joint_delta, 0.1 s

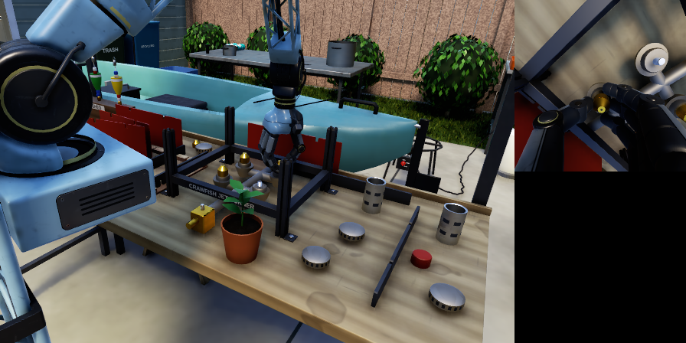R joints 12 44 21 108 -27 32 -126, 689 51 97, 0 1 -100, -89 46 0, 23, tips 0 -22 176, 30 12 176, 0 24 179, -30 11 176. Torso joints 669. Base. Camera -96 -614 544, 65 63 -42, 71 -71 3

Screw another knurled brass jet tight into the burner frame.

R450489435502580482710485t500512496i500500500m500483495r500501500 B500500500
